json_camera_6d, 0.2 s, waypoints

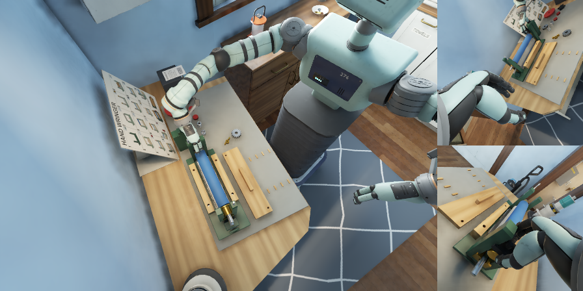R -89 -2 828, 6 46 88, 42 79 -44, 35, tips 13 15 105, 18 63 105, 3 64 105. L 391 136 534, 5 46 89, 100 -6 -3, 41, tips 13 -12 105, 18 -66 106, 3 -65 105. Base. Camera 875, -6 -45 -89
{"right": {"position": [-0.089, -0.002, 0.828], "rotation": [0.904, -0.401, 0.148, 0.424, 0.790, -0.443], "gripper": 0.035, "thumb": [0.013, 0.015, 0.105], "index": [0.018, 0.063, 0.105], "middle": [0.003, 0.064, 0.105]}, "left": {"position": [0.391, 0.136, 0.534], "rotation": [-0.037, -0.888, 0.458, 0.998, -0.058, -0.031], "gripper": 0.041, "thumb": [0.013, -0.012, 0.105], "index": [0.018, -0.066, 0.106], "middle": [0.003, -0.065, 0.105]}, "base": [0.000, 0.000, 0.000]}

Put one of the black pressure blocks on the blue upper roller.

{"right": {"position": [-0.088, -0.002, 0.828], "rotation": [0.904, -0.402, 0.148, 0.424, 0.791, -0.442], "gripper": 0.044, "thumb": [0.013, 0.012, 0.105], "index": [0.018, 0.069, 0.105], "middle": [0.003, 0.066, 0.105]}, "left": {"position": [0.391, 0.136, 0.534], "rotation": [-0.037, -0.888, 0.458, 0.998, -0.058, -0.032], "gripper": 0.041, "thumb": [0.013, -0.012, 0.105], "index": [0.018, -0.066, 0.106], "middle": [0.003, -0.065, 0.105]}, "base": [0.000, 0.000, 0.000]}
